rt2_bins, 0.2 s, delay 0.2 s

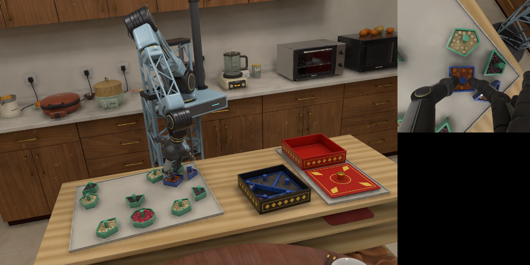R 502 -327 64, -31 -6 -95, -46 88 10, 20, tips 0 -23 176, 30 125 157, 0 21 178, -30 121 160. Base. Camera 1674 -870 782, -79 47 -39, 54 84 -9

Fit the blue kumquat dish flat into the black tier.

0 128 128 127 128 128 128 223 128 128 128 128 128 128 128 127 128 128 127 129 128 128 128
